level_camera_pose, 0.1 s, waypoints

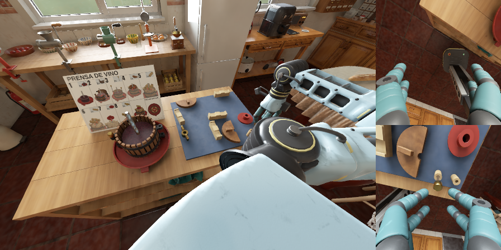R 342 433 363, 5 99 -9, 86 0 50, 34, tips 19 -25 131, 19 25 131, -19 25 131, -19 -25 131. L -413 241 -90, 0 100 0, 72 0 69, 112, tips 19 66 131, 19 -66 131, -19 -66 131, -19 66 131. Base. Head -44 52. Camera 586, 0 79 62, 100 0 0
R585608341505599491586500550034t500500500i500500500m500500500r500500500 L397560228500600500572500569112t500500500i500500500m500500500r500500500 B500500500 E500500

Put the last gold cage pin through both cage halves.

R585614340505599491586500550009t500513500i500486500m500487500r500513500 E502500
